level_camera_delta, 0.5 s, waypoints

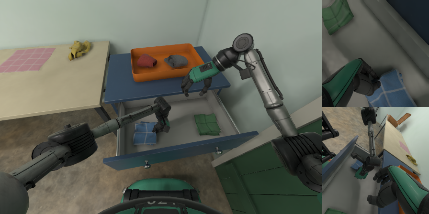R 142 374 341, -1 100 -1, -100 -1 0, 46, tips 15 17 125, 21 77 126, 4 77 125, -13 78 122, -28 79 109. L -31 635 286, -62 78 -12, -77 -63 -14, 0, tips 15 -37 123, 17 -52 124, 6 -45 63, -10 -43 56, -22 -42 51. Base. Head 0 45. Camera 1253, 0 81 58, 100 0 0

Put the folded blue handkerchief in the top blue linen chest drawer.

R500500500500500499501t500500500i500500500m500500500r500500500l500500500 L518507503500500503500t502477490i504521489m500501502r500500500l500500500 B500500500
